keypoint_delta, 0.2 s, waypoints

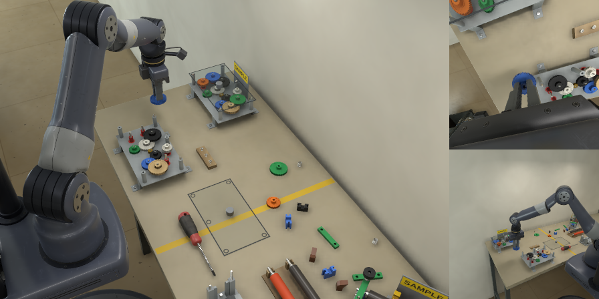R -211 964 1240, 0 100 0, 44 0 -90, 13. Base. Camera 1907, 0 70 72, 100 1 0

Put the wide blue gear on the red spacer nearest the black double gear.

R478493459506499486494499510 B500500500
